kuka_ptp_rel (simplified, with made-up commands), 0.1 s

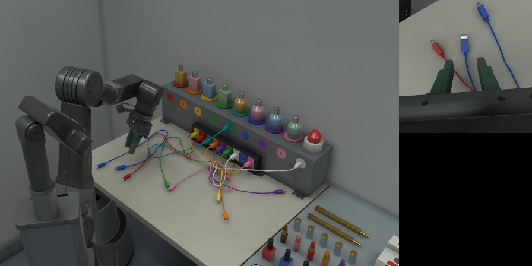R joints 30 27 80 17 89 -136, 421 -211 87, -9 38 -92, 97 22 0, 36. Torso joints 333. Base. Camera -969 -167 1068, 81 -18 -55, -20 -98 2

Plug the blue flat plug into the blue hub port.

PTP_REL {A1 -0.56, A2 0.44, A3 1.70, A4 0.23, A5 -2.21, A6 -0.16}
